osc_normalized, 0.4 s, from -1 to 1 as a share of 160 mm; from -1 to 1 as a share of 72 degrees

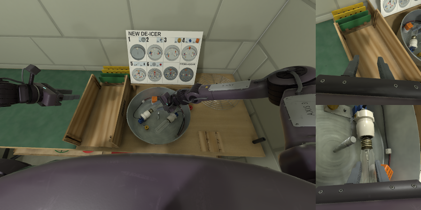R 497 21 42, 14 67 -73, 56 56 62, 31. L 427 403 249, 56 -32 -77, -50 -86 0, 43. Base. Camera 123 5 686, 51 1 -86, 3 -100 0

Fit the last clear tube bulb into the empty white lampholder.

[-0.018, 0.020, 0.000, 0.000, 0.000, 0.000, 0.51, 0.000, 0.000, 0.000, 0.000, 0.000, 0.000, 0.22, 0.000, 0.000, 0.000]
